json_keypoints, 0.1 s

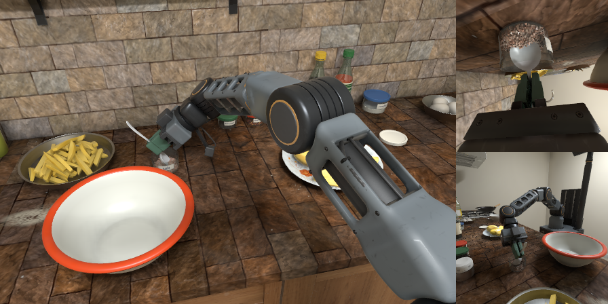R 659 326 70, 10 75 -66, -99 13 0, 5. Camera -62 287 526, 81 -16 -57, -21 -98 -1
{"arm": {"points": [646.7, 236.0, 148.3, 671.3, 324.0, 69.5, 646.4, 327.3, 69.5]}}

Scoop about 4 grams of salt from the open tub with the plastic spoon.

{"arm": {"points": [649.3, 255.6, 159.6, 669.0, 327.5, 65.0, 649.0, 330.2, 65.0]}}
